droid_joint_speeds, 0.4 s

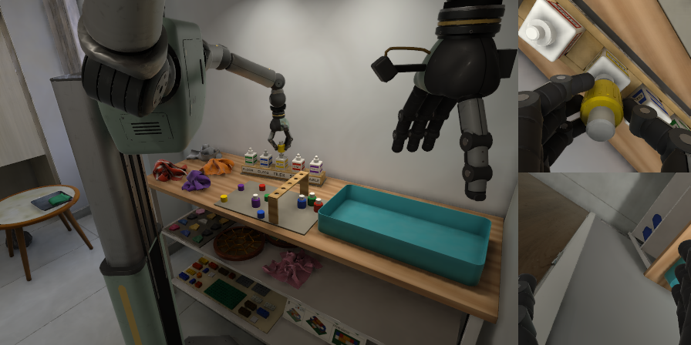R joints -26 141 25 98 -69 42 40, 515 -383 512, 0 0 -100, 0 100 0, 126, tips 0 -75 145, 23 74 147, 0 74 147, -23 74 147. L joints 65 86 -92 74 -61 6 91, 372 679 164, 4 -1 -100, -98 -21 -4, 30, tips 0 23 145, 23 -18 146, 0 -25 147, -23 -18 146. Torso joints 925. Base. Camera 289 -753 670, -2 91 -41, 100 0 -5

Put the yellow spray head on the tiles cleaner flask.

[0.00, 0.00, 0.00, 0.00, 0.00, 0.00, 0.00, 0.00, 0.000, 0.000, 0.000, 0.000, 0.000, 0.000, 0.000, 0.000, 0.000, 0.000, 0.000, 0.000, -0.10, -0.06, -0.04, -0.06, 0.14, 0.03, 0.02, 0.88, 0.000, 0.013, 0.004, 0.000, -0.004, 0.002, 0.000, -0.006, 0.002, 0.000, -0.005, 0.001, 0.000, 0.000, 0.000, 0.000]
